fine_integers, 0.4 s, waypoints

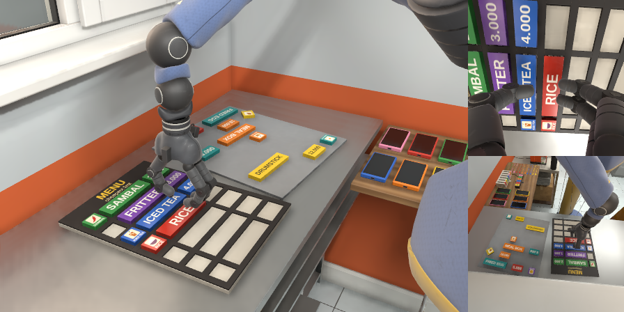R 351 -697 56, 1 0 -100, -70 72 -1, 38, tips 0 -31 159, 15 29 160, -15 29 161. Base. Camera 494 177 661, -26 -83 -49, -95 30 0
35146,-69651,5588,-11771,29065,-67,3841,0,-3144,15898,1517,2945,16043,-1517,2950,16050,0,0,0

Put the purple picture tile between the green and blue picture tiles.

33514,-83577,7000,-10733,29273,-502,3830,0,-3134,15901,1517,2912,16043,-1517,2919,16052,0,3,3
